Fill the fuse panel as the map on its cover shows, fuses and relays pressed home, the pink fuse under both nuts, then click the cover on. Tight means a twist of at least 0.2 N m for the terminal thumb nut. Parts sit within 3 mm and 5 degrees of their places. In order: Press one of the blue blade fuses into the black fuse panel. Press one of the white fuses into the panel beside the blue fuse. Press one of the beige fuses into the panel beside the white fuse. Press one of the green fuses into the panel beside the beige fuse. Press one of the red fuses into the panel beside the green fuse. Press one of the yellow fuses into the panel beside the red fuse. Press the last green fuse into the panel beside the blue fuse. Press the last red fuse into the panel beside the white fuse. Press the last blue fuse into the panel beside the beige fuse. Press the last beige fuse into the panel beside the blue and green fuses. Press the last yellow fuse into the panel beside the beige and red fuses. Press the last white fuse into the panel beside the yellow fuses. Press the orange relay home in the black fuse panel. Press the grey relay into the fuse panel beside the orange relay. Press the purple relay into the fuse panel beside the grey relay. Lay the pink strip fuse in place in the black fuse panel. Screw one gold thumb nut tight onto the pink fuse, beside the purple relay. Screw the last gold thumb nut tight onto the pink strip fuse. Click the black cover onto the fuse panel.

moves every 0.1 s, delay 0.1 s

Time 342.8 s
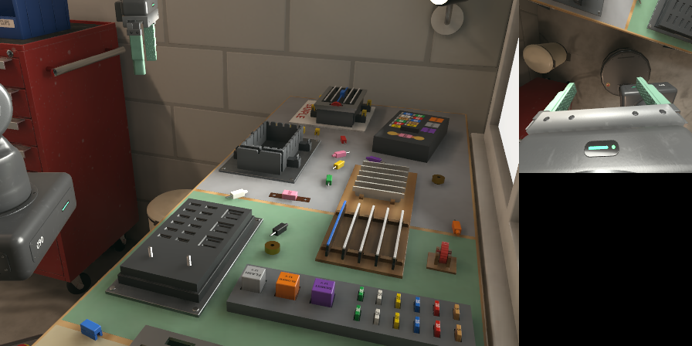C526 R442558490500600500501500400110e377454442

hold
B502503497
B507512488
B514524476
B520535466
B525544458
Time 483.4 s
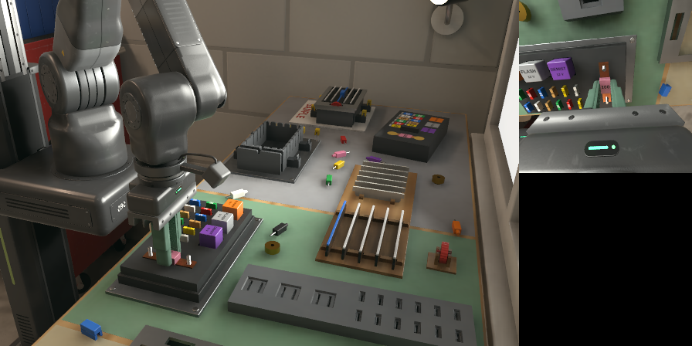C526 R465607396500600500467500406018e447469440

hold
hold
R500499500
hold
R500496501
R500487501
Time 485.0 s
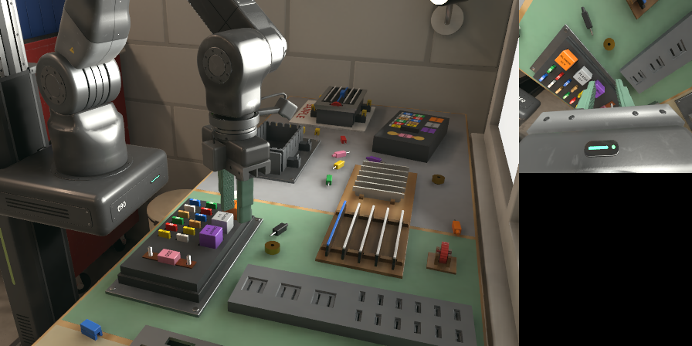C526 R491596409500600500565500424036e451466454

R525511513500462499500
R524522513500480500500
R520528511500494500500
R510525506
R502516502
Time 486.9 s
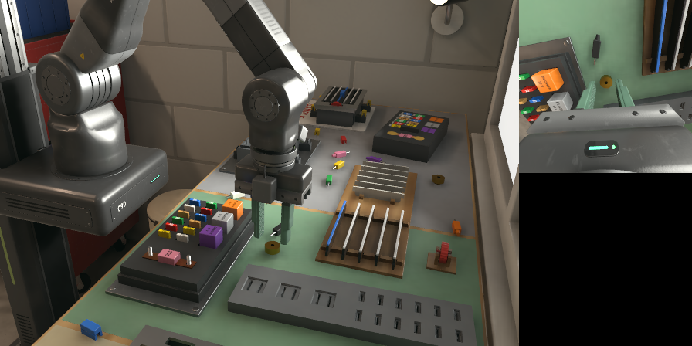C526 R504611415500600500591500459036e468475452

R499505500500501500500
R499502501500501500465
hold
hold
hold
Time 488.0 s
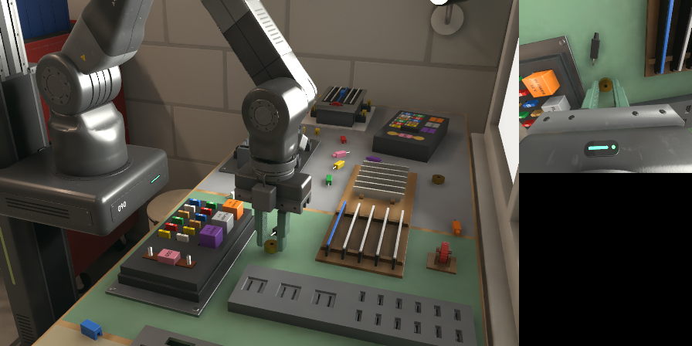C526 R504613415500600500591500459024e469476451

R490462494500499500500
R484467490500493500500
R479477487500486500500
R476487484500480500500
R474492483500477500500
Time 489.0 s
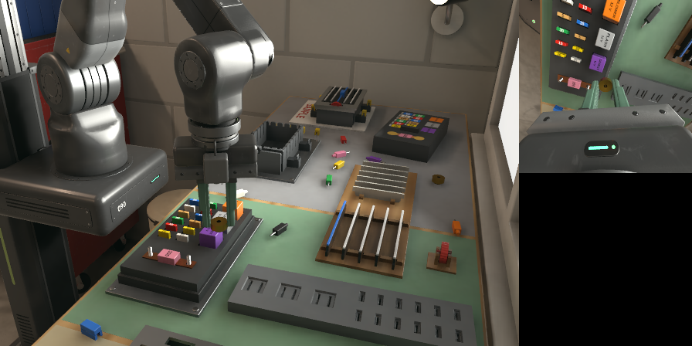C526 R482595400501600501599499513024e448466449

R477505485500487501500
R485509490500493500500
R493512496
R498508500
hold
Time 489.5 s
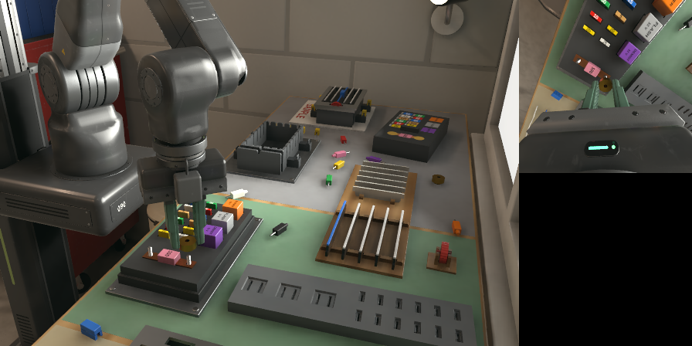C526 R473599393500600501594500534024e447467444

R500499501
hold
R500500501
R500501501
R500502501
R500504501
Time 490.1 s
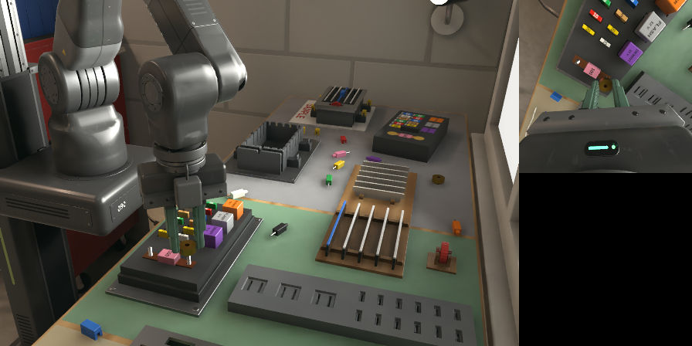C526 R473600393500600500594500534024e447468443

R500505501
R500506501
R499506501
R499505501
R500503501
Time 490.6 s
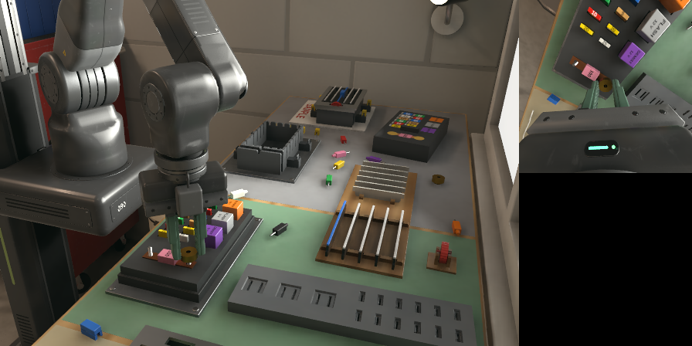C526 R473603393500600501594500534024e449469441

R500501501499500500500
hold
hold
R500501501500524500500
R500501501500549500500
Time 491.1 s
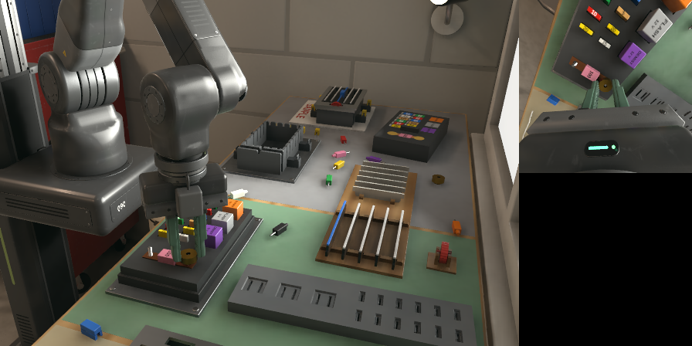C526 R473604394500600500594500534024e449469441

R500501501500558500500
R500501500500558500500
R500501500500558500500
R499501501500559500500
R500501501500559500500
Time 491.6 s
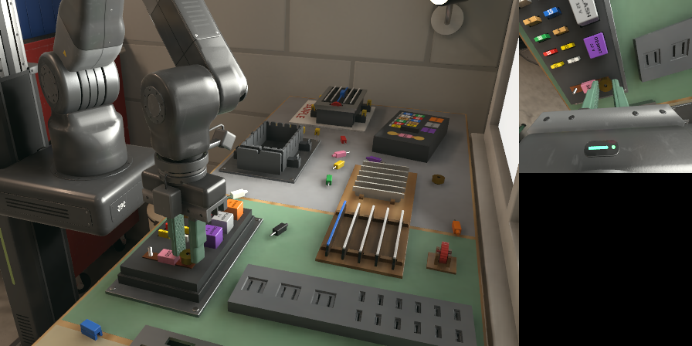C526 R473604393500600500580500439023e450469441

R500501501500558500500
R500501501500558500500
R500501501500559500500
R499501501500559500500
R499501501500558500500
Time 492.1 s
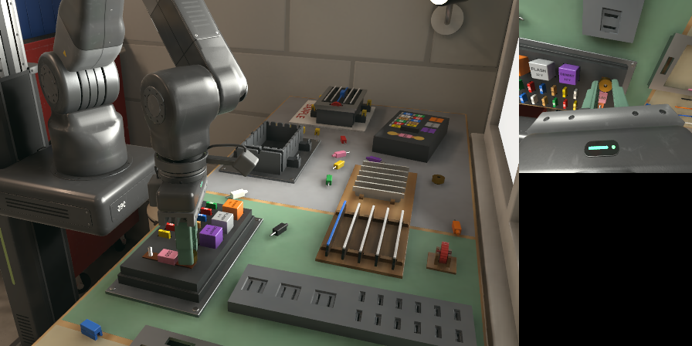C526 R473604393500600500483500401023e450469441

R499501501500558500500
R499501501500559500500
R499501501500559500500
R499501501500559500500
R499501501500559500500
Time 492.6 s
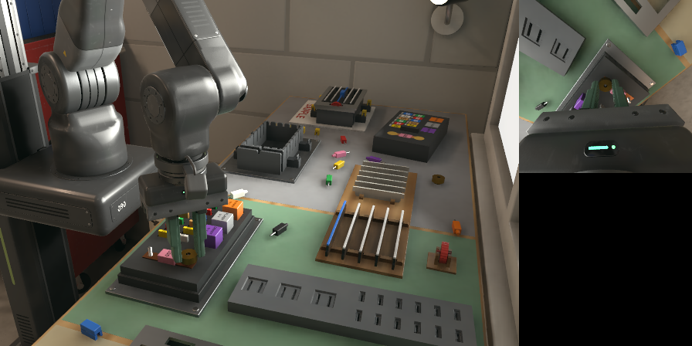C526 R473604393500600500405500469023e449469441

R499501501500558500500
R499501501500558500500
R499501501500559500500
R499501501500559500500
R499501501500559500500
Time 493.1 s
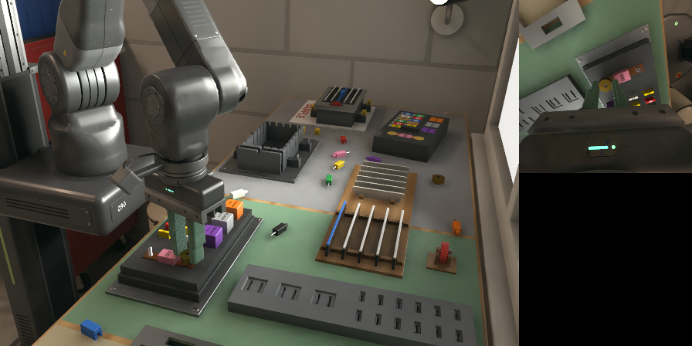C526 R473604393500600500436500577023e449469441

R499502501500558500500
R499502501500558500500
R499502501500559500500
R499502501500555500510
R499502501500534500500
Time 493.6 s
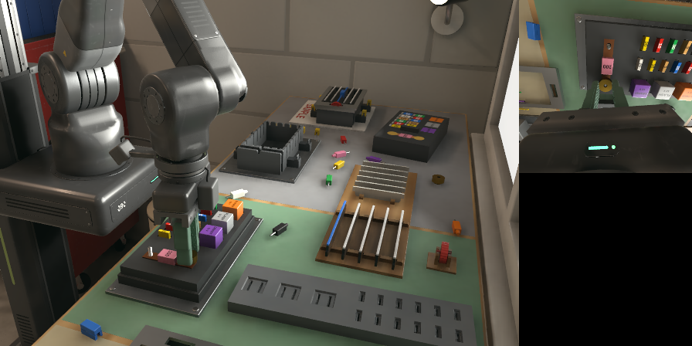C526 R473604393500600500538500593023e450469441

R499502501500513500500
hold
R500500501500496500500
R500498501500475500500
R499498501500453500500
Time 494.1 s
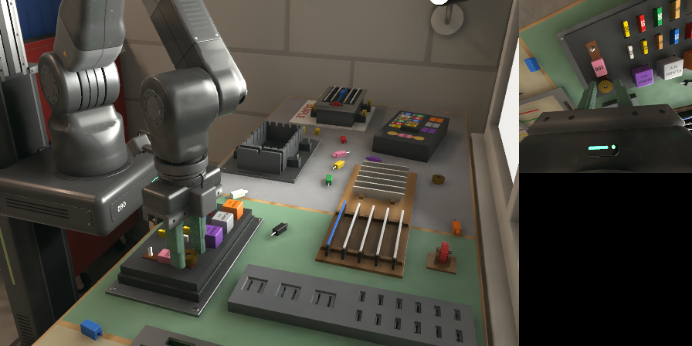C526 R473605393500600500554500584033e450470441

R499498501500443500500
R499499501500440500500
R500499500500440500500
R500499501500440500500
R500499501500440499500
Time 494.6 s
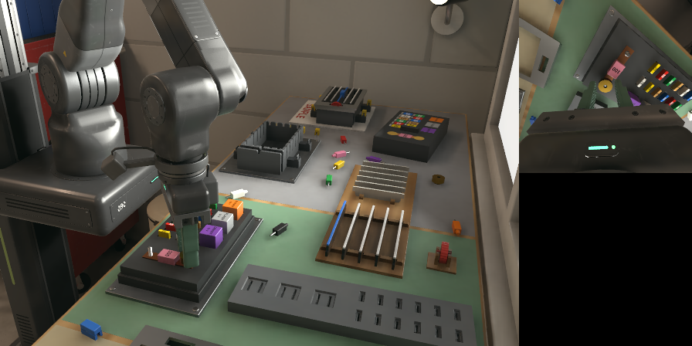C526 R473604393500600500457500590033e450470441

R499500501500440499500
R499500500500441500500
R499499501500441500500
R500499501500440500500
R500499501500440500500
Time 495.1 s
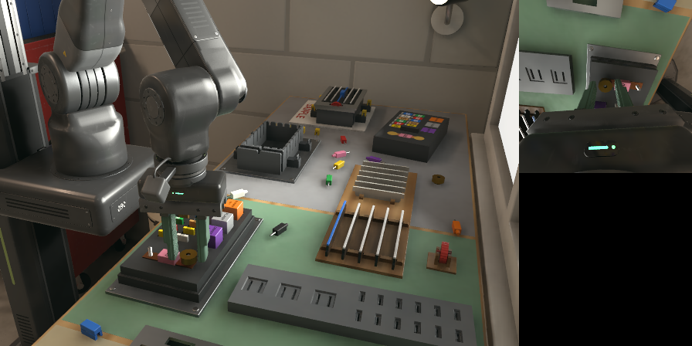C526 R473604393500600500400500501033e449470441

R500500501500440500500
R499500501499440500500
R499499501499440500500
R500499501500441500500
R500499501500441500500
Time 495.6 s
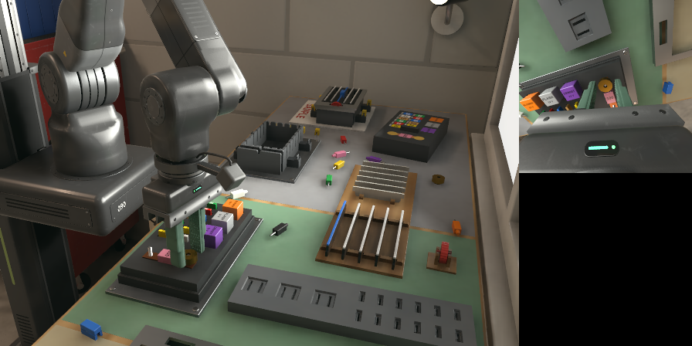C526 R473604393500600500457500410033e450469441

R499500501500440500500
R499499501500440500500
R499499500500444500500
R500499500500465500500
R500500501
